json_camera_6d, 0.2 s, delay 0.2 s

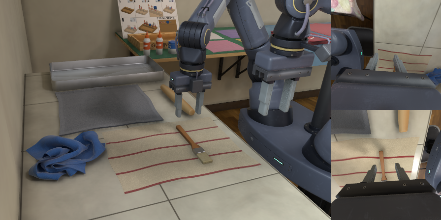R 68 3 915, -3 90 44, 93 -14 35, 54. L 234 -6 668, -4 89 45, -93 13 -35, 45. Base. Camera 480, 3 -90 -44
{"right": {"position": [0.068, 0.003, 0.915], "rotation": [-0.371, -0.423, 0.827, 0.928, -0.140, 0.345], "gripper": 0.054}, "left": {"position": [0.234, -0.006, 0.668], "rotation": [0.372, 0.427, -0.824, -0.927, 0.134, -0.349], "gripper": 0.045}, "base": [0.000, 0.000, 0.000]}

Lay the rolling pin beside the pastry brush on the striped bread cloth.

{"right": {"position": [0.058, -0.038, 0.993], "rotation": [-0.379, -0.421, 0.824, 0.925, -0.143, 0.352], "gripper": 0.054}, "left": {"position": [0.234, -0.006, 0.668], "rotation": [0.372, 0.426, -0.825, -0.927, 0.134, -0.349], "gripper": 0.045}, "base": [0.000, 0.000, 0.000]}
